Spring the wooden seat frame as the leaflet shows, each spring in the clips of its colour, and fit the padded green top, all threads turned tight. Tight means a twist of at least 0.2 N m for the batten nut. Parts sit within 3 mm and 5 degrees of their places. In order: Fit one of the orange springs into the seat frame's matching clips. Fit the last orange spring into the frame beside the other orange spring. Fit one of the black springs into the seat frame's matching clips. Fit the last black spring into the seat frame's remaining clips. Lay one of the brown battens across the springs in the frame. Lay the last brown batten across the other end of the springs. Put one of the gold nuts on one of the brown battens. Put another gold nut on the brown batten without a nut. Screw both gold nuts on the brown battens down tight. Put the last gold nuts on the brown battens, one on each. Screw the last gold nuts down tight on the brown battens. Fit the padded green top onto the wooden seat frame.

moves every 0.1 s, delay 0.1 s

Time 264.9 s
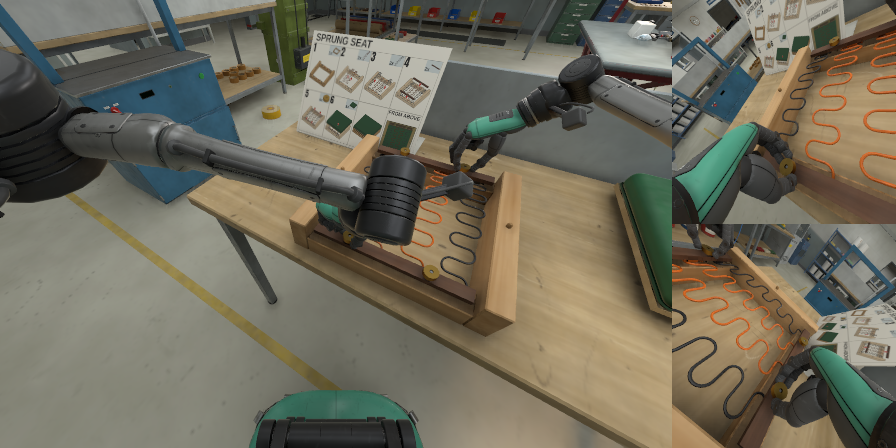C550 R581584366496600501407496536020t515529625i524564626m506564626r490541566l479539559e605536277 L508584312499600503532503405022t515471624i524434625m506434625r490460566l478461559e431524294 E500538

R501500500500506500500t501510497i499496498m500494497r500500498l500500498e507496492 L500500500500506500500t502483495i499508498m500508497
R501500499500515500500t502519494i498492497m500491496r500500497 L500499500500515500500r500500497
R500500499500524500500t502520494i498490497m499490496l501500497 L499499500500524500500i499507498m500507498r500500497l501500498
R500500499500533499500t501512496i499493498m499493497r500500497 L499499500500534500500t501483495i499508498m500507498l501499498e466496489
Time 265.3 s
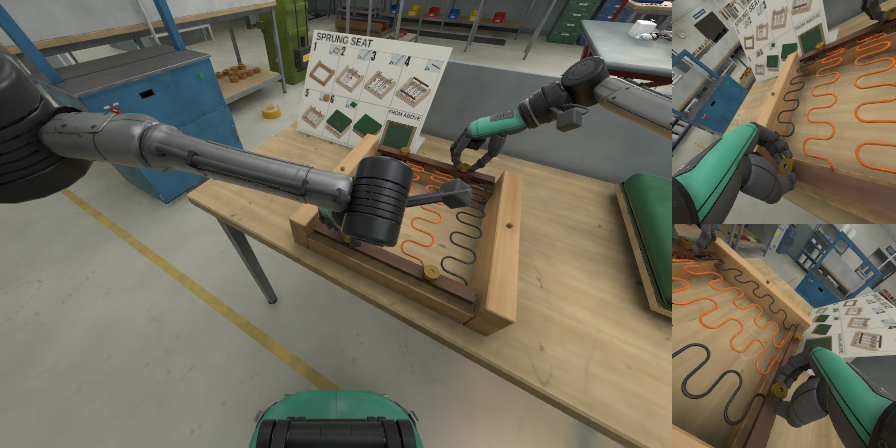C550 R581584366497600502414496550018t515531624i524564625m507564625r491541563l479539558e608535274 L508584312499600503517503401018t516469623i524436625m506436624r490460562l479461556e428524293 E500538

R499500499500540499500r499500497l501500498 L499499500500541499500r500500497l501499498
R499500499501543500500t502513496i498492498l500500498 L499499500500543499500t500482494m500507497r500499497l500500498e458500482
R499500499501543501500t502515495i498491497m500493497r500500497l500500498 L500500500501543499500i498508498m500508497l500500498
R499500500500542501500t503518494i498490497m500491497l500500498 L500500500500542499500e468500482
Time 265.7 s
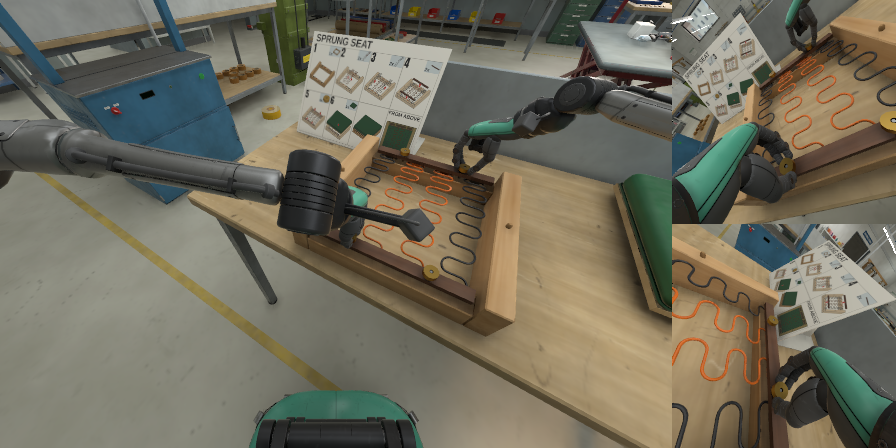C550 R581584366499600504461496592017t514531623i524563625m505563625r490540560l479540555e618531262 L507584312501600503453503412017t516468624i524437625m506436624r490459559l479460553e409524285 E500538

R499500500499541500500r500501497l500501498 L500500500500541499500r500499498l500499498e478496485
R499499500500540500500l500501498 L500500500500541500500
R499499501500540500500 L500500501500540499500
R499499501500541499500 L500500501500540499500t500483494r500499499l500499499
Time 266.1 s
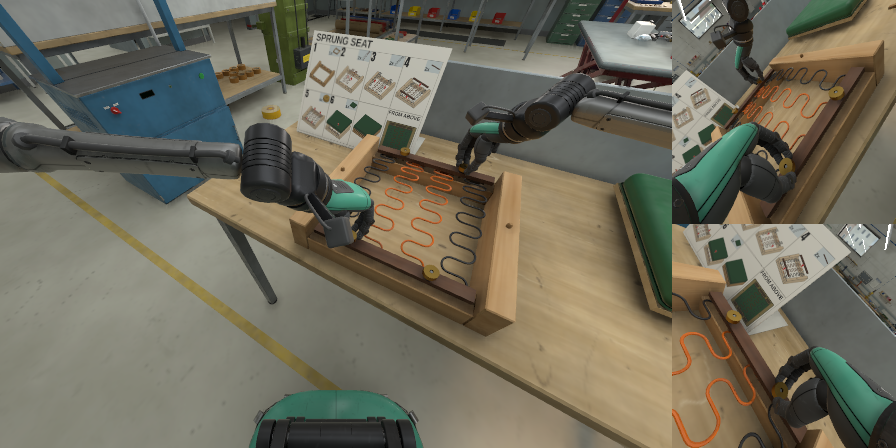C550 R581584365500600504511496599016t514531623i524563625m505562625r490541557l479540552e617529263 L507584312502600502415503447017t516468624i524437625m506436624r490459557l478459552e403523281 E500538

R499499501500541499500t504518494r500501499l500501499 L500500501500540499500
R500500501499542500500 L501500501500543500500e509531509
R500499502499548500500 L500500501500549500500
R500499502499552499500m500492496r499501499e462497535 L500500501500552499500
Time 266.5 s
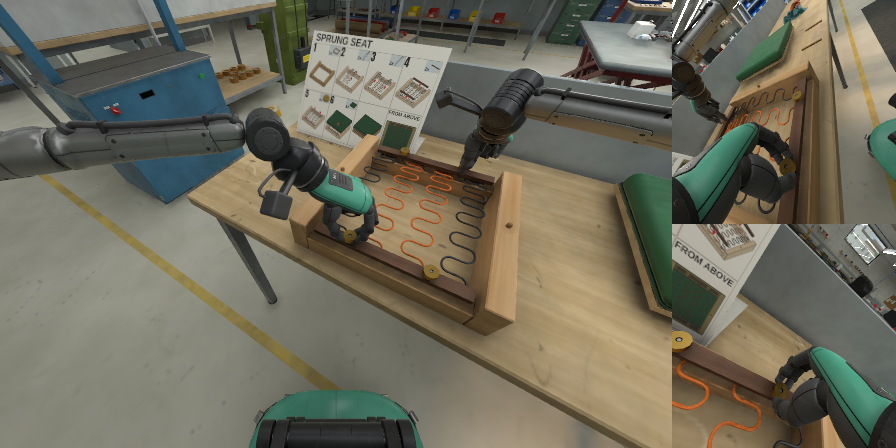C550 R581584366501600504565497576016t514531624i524563625m505562625r490542557l478541551e611528271 L507584312503600500400503505017t516468624i524437625m506437624r490458556l478458551e403530282 E500538

R500499502499548499500 L501500501500548499500
R500499501499538499500 L501500501500539500500
R500499500499521500500 L501500500500522500500
R500499500499508500500t506520494
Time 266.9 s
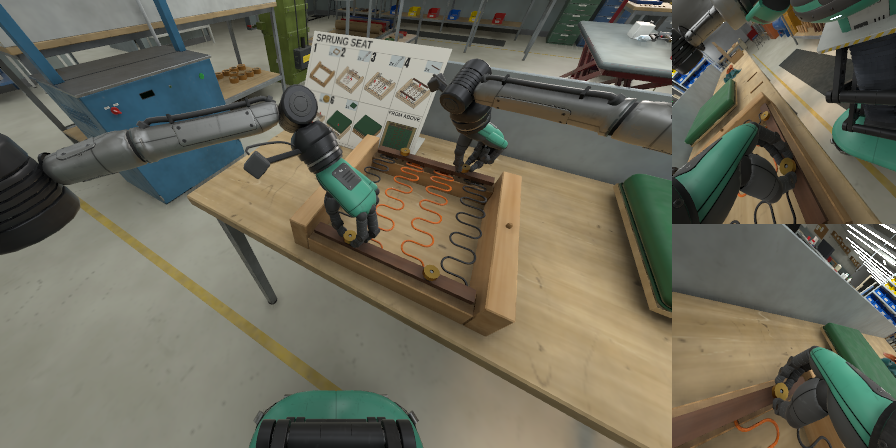C550 R581584366503600502597496525016t513531624i524562625m505562625r489543556l478542551e597529283 L507584312504600498421504562017t517468624i524436625m506437624r490458556l478458551e415538289 E500538

L500500499500501501500t498483494m500507497r499499499
hold
Rt504513496i499494498m500495498 Lt498489496i499505498m500505498
R500499501500499500500t501503499i500499499m500499499 L501499500500499501500t500497500i500501500m500501500r501500500
